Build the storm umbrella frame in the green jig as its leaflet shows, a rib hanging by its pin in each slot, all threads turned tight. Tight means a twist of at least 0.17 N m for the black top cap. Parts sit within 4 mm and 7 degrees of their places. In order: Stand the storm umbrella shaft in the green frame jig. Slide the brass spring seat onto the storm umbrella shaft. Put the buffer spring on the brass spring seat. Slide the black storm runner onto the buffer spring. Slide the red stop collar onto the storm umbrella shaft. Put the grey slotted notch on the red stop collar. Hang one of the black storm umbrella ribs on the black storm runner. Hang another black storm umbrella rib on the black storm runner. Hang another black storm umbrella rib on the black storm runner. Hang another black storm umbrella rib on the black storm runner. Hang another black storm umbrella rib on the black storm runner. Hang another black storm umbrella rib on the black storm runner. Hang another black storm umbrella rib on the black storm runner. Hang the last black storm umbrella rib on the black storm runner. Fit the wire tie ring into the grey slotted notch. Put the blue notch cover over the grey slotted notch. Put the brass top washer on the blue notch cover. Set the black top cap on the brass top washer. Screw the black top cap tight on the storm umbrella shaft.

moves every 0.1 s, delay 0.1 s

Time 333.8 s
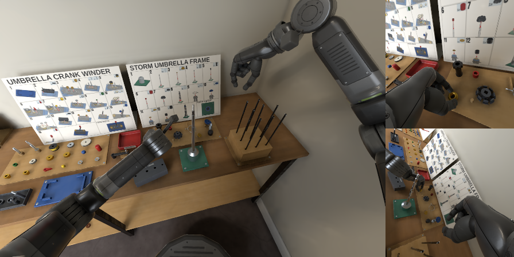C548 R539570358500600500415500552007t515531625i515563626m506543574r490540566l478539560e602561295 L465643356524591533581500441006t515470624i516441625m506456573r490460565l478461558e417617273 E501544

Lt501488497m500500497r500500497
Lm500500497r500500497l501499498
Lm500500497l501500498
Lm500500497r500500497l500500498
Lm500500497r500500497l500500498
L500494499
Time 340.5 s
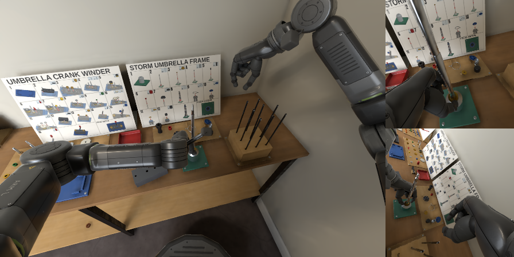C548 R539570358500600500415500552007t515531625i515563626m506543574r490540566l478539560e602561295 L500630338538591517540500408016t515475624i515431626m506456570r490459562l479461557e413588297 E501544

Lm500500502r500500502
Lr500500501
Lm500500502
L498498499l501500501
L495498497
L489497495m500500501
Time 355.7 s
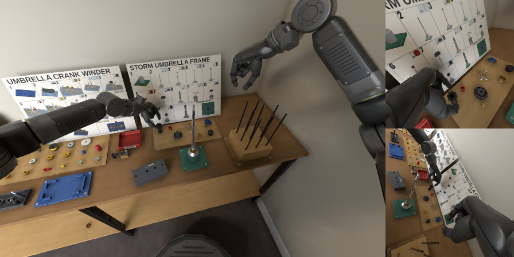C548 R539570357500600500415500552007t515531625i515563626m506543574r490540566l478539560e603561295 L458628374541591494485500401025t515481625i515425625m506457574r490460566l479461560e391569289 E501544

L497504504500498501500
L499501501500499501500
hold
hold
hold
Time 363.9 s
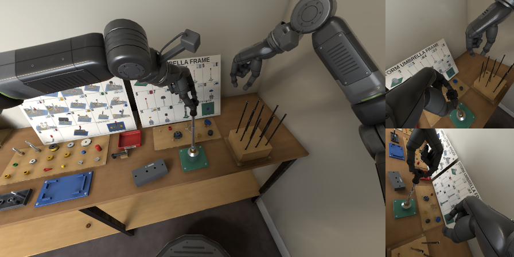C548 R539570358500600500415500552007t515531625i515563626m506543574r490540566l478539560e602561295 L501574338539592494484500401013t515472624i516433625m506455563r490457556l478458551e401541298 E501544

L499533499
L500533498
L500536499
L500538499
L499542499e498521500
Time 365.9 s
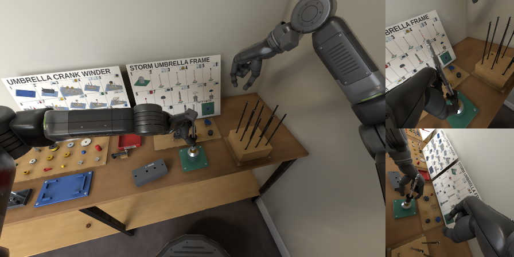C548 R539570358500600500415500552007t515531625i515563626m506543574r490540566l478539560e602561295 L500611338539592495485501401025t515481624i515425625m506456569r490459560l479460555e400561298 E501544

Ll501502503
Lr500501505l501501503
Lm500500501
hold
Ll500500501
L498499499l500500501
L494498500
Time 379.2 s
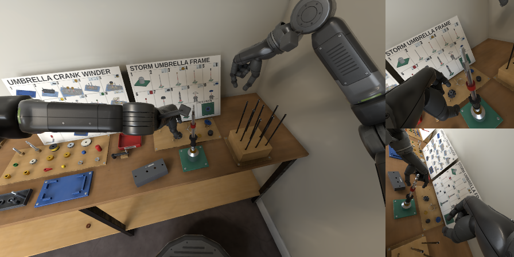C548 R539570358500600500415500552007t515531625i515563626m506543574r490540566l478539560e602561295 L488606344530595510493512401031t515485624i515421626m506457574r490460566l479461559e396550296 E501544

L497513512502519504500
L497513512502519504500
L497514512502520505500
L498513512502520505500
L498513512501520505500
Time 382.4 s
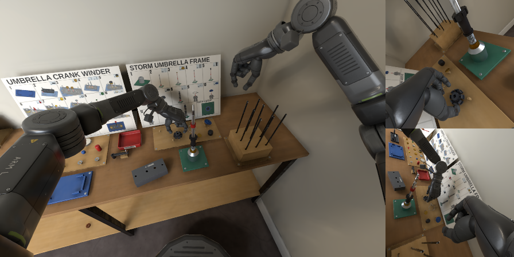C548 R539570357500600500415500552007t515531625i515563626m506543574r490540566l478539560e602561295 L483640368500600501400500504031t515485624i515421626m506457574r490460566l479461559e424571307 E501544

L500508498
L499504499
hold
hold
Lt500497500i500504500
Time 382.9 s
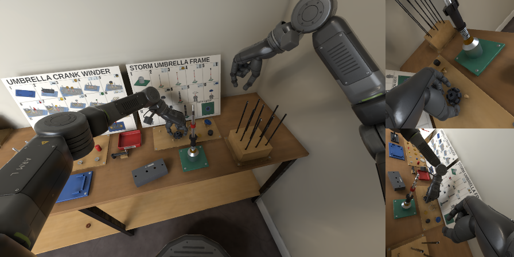C548 R539570357500600500415500552007t515531625i515563626m506543574r490540566l478539560e602561295 L483643368500600500400500505031t515485624i515421626m506457574r490460566l479461559e426573307 E501544

Lt500495500i500506500
Lt500495500
Lt500496500i500506500
Lt500496500i500506500
Li500506500
Lt500501500
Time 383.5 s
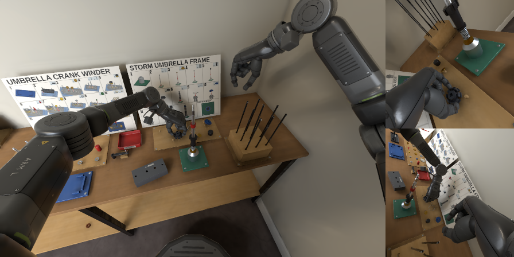C548 R539570357500600500415500552007t515531625i515563626m506543574r490540566l478539560e602561295 L483643368500600500400500505021t515479624i515429626m506457574r490460566l479461559e426573307 E501544

Lt500497499i501506498
Lt500491498i501509497m500500497r500499498l500500498
Lt500486498i501511497r500500497l501500497
Lt501487498m500500497
Lm500500497r500500497l501499497
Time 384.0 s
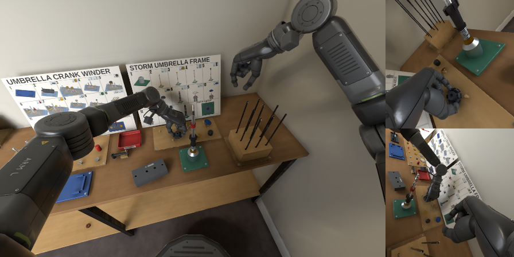C548 R539570357500600500415500552007t515531625i515563626m506543574r490540566l478539560e602561295 L483643368500600500400500505019t515479624i515431625m506457571r490460564l479461557e426573307 E501544

Lt501489498m500500497r500500497
Lm500500497l500500498
Lm500500497r500500497l500500498
hold
L500496498m500500497r500499497l500499498
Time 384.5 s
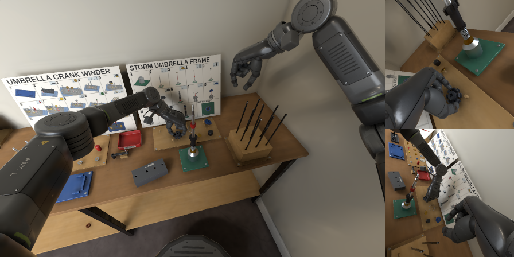C548 R539570357500600500415500552007t515531625i515563626m506543574r490540566l478539560e602561295 L483643368500600500400500505019t515478624i515431625m506457567r491460559l479460554e426573307 E501544

L500492498
L500483498
L501473496500499500500m500499498r499499499l500499498
L503462493500498500500
L506455489500497500500e482473499
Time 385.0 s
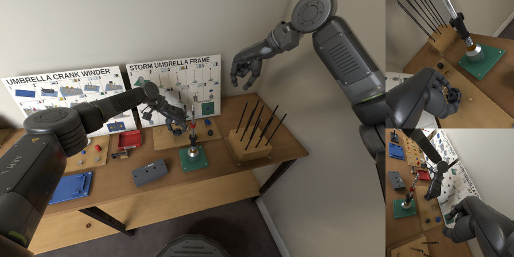C548 R539570357500600500415500552007t515531625i515563626m506543574r490540566l478539560e602561295 L483633367500600500400500504020t515478624i515431625m506456563r490458557l478459551e421568307 E501544

L507450487500496500500m500499499r500499499e481469497
L509447484500495500500e482468496
L509447484500494500500e485470496
L510447484499494499500e488470495
L509448484499495500500e491471495
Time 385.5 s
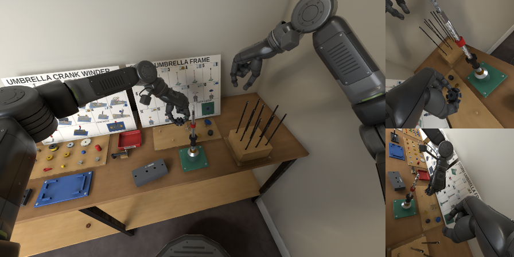C548 R539570357500600500415500552007t515531625i515563626m506543574r490540566l478539560e602561295 L488608360500600501400500495020t515478624i515431625m506455562r490458556l478458551e412552305 E501544

L509447483500495500500e494468495
L509448483500495500500
L509447484500494500500
L509449483499494500500
L510449483499495499500e501471493
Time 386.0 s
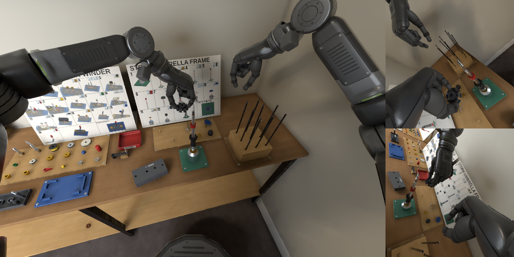C548 R539570358500600500415500552007t515531625i515563626m506543574r490540566l478539560e602561295 L493582352500600500401500486020t515478624i515431625m506455562r490458556l478458551e409537302 E501544

L512455480500495499500
L514464476500495500500
L515475474500495500500
L514488475
L511499481500498500500
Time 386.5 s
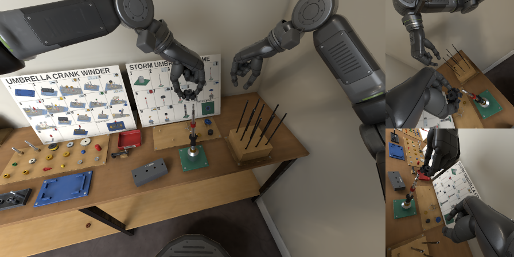C549 R539569357500600500415500552007t515531625i515563626m506543574r490540566l478539560e602560295 L500566340500600500402500478020t515478624i515431625m506455562r490458556l478458551e409525298 E501544

L507504488
L503504494499499500500
hold
hold
hold
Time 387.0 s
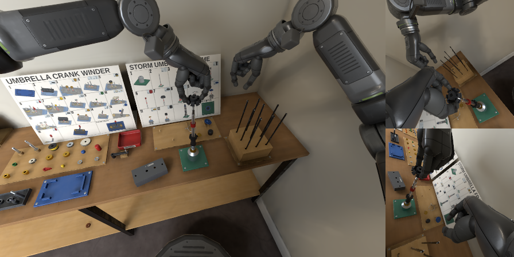C549 R539569357500600500415500552007t515531625i515563626m506543574r490540566l478539560e602560295 L502568338500600499403500477020t515478624i515431625m506455562r490458556l478458551e409525298 E501544

L499499499501500500500
L499499499501499500500
L499500498502498499500
L499501498502497499500
L499502499502497499500
L499503499e499496498
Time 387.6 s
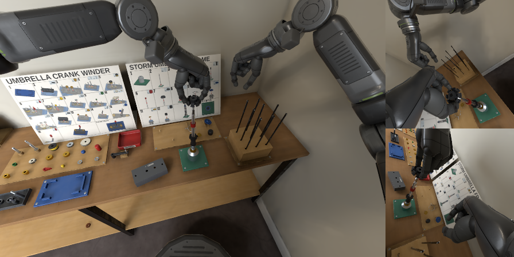C549 R539569357500600500415500552007t515531625i515563626m506543574r490540566l478539560e602560295 L501568338501600502404502473020t515478624i515431625m506455562r490458556l478458551e408524297 E501544

L499505499e500497499
L500505499e499501500
L500505499
L500505499
L499504499
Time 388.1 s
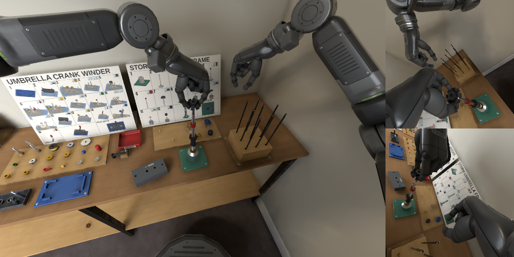C548 R539570357500600500415500552007t515531625i515563626m506543574r490540566l478539560e602561295 L501572338501600502404502473020t515478624i515431625m506455562r490458556l478458551e408525297 E501544

L499505499
L499505499
L500506499
L500505499
L500505499
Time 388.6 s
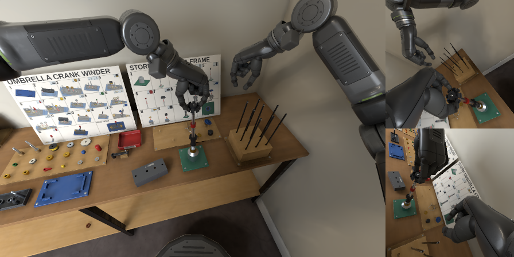C548 R539570357500600500415500552007t515531625i515563626m506543574r490540566l478539560e602561295 L501575338501600502404502473020t515478624i515431625m506455562r490458556l478458551e408526298 E501544

L499505498
L499505499
L499504499
L500505499
L500505499
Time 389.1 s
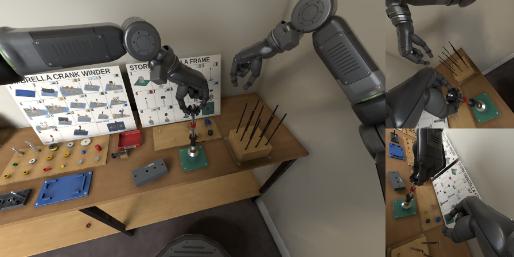C548 R539570357500600500415500552007t515531625i515563626m506543574r490540566l478539560e602561295 L501578338501600502404502473020t515478624i515431625m506455562r490458556l478458551e407528298 E501544

L499504499
L499502499t501491499i501508499r500499500
Lt500497500i500503500r500499500
Lt500501500i500499500r500501500
Lt500502500r500501500
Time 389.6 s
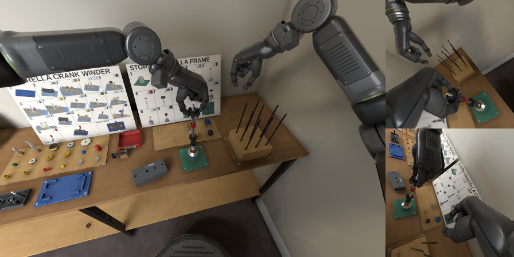C548 R539570357500600500415500552007t515531625i515563626m506543574r490540566l478539560e602561295 L501579338501600502404502473022t515479625i514430626m506455562r490457556l478458551e407528298 E501544

L500499499t500502500i500498500
Lt500502500i500498500
Lt500505500i500493500m500501502r500500501l500501501
Li500493500m500501506r500502503
Lr500501506l500501504
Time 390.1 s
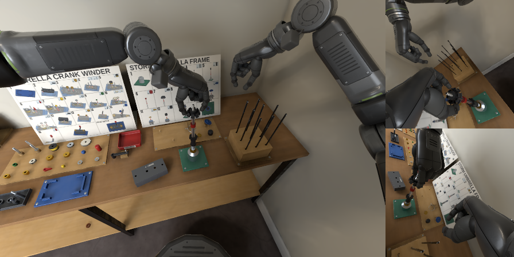C548 R539570357500600500415500552007t515531625i515563626m506543574r490540566l478539560e602561295 L501579338501600502404502473029t515484625i515423626m506456565r490459557l478459551e407528298 E501544

Lm500500506l500501504
Lm500500506r500500503l501501506
Lr500500502
Lm500500504r500500502l500500503
Lr500500502l500500502
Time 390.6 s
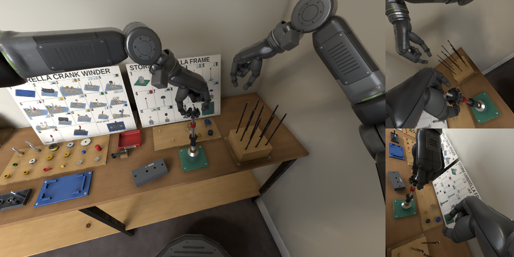C548 R539570357500600500415500552007t515531625i515563626m506543574r490540566l478539560e602561295 L501579338501600502404502473031t515485625i515421626m506456574r490459564l478460558e407528298 E501544

Lr500500502
Lr500500502
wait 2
R501499499499502500500 L499496499
R504500500499505501500 L499491499
R508501500499509503500 L499485499
R511503500499512504500 L498481499500499500500t500497500i500503500
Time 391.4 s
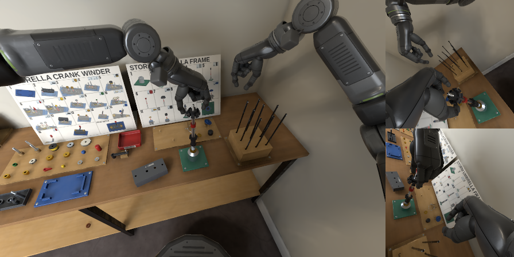C548 R540570358498600499418499557007t515531625i515563626m506543574r490540566l478539560e604561294 L501576338501600502404502473032t515485625i515421626m506456574r490459566l478461559e407527298 E501544

R515504501498515505500 L494483502500498500500t500495500i500506500e499491496
R516505502498517506500 L487489506500496500500t500495500
R517505502497519507500 L477502511500494500500t500495500i500505500
R517505501497519507500 L470514514499492500500t500499500
R517504502498518507500 L464523518499491500500t500494499i501507499m500500499r500500499l501500499
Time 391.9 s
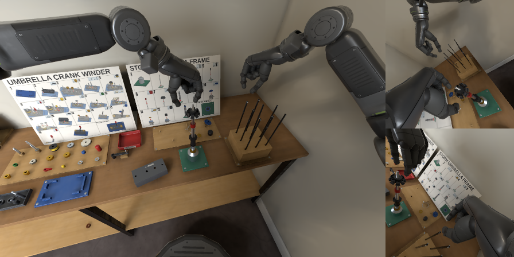C548 R548573359487599497439494579007t515531625i515563626m506543574r490540566l478539560e610565288 L493575343501600502406502465023t515480625i515428626m506456574r490459566l478461559e402527295 E501544

R517505502498518506500 L462526519499490501500t500499500i500502500m500501500r500500501l501500500
R517505501498518506500 L461528519499490501500t500499500i500499500e484513493
R516504500498518507500 L463527519500490500500i500498500m500500501r500500501e485513493
R517505501498518507500 L466525517500491500500i500499500e486513493
R516506501497517506500 L470521515500492500500e489510494
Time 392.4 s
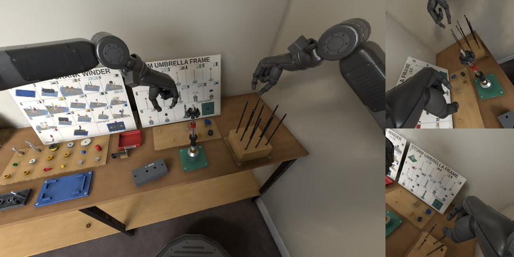C548 R556576360474597500467492594007t515531625i515563626m506543574r490540566l478539560e617568281 L475589353501600501413501450020t515478624i515429625m506457574r490459566l479461559e394534291 E501544

R514509501497515505500 L478516511500494500500
R510508500498511504500 L486509507500496500500
R506508500499507502500 L493505502
R503506499500504501500
R501503499
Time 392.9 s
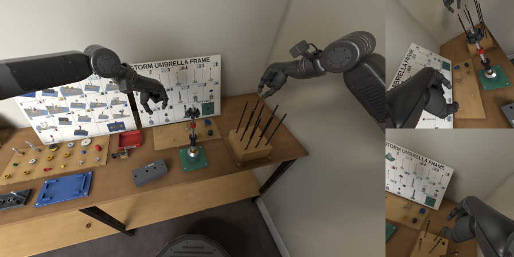C548 R561580361469595502485493599007t515531625i515563626m506543574r490540566l478539560e620570277 L468594356501600500417500445020t515478624i515429625m506456575r490460566l479461559e392537290 E501544

hold
hold
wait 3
R499502499
R499506499e502500498
R499515499
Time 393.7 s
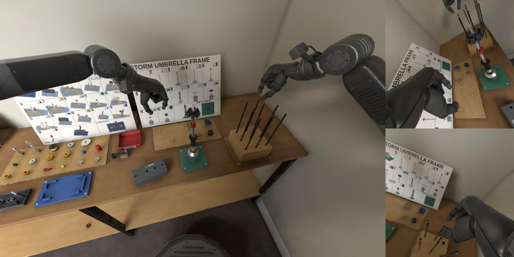C548 R561582361469595502485493599007t515531625i515563626m506543574r490540566l478539560e620570277 L468594356500600500417500445020t515478624i515429625m506456575r490459566l479461559e392537290 E501544

R500520500
R500521501
R500515501
R499507500
R499502499
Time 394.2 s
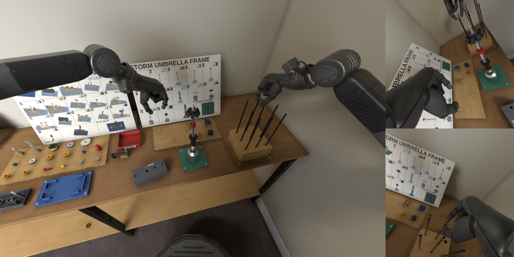C548 R561590362469595502485493599007t515531625i515563626m506543574r490540566l478539560e621573275 L468593356500600500417500445020t515478624i515429625m506456575r490459566l479461559e392537290 E501544

hold
Rt500503500i501495500
Rt500505500i501493500
Rt500505500i501493500
Rt500505500i501493500
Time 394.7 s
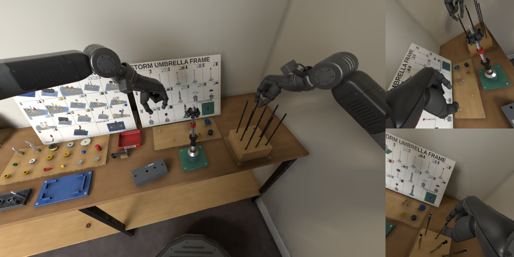C548 R560590362469595502485493599001t515534625i516558626m506543574r490540566l478539560e621573275 L468593356500600500417500445020t515478624i515429625m506456575r490459566l479461559e392537290 E501544

Rt500505500i501494499
Rt499505500i500495499
Rt500502499
Rt501506497i501492497m500500498r500500498l501500498
Rm500500497r500500497
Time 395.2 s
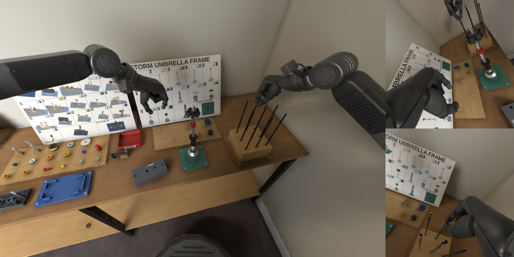C548 R560590362469595502485493599000t515538625i516553626m506543574r490540566l478539560e621573275 L468593356500600500417500445020t515478624i515429625m506456575r490459566l479461559e392537290 E501544

Rt501508498m500500497l501500497
Ri501494498m500500497r500500497
Rm500500497r500500497l500500498
Ri501493498m500500497l500500498
hold
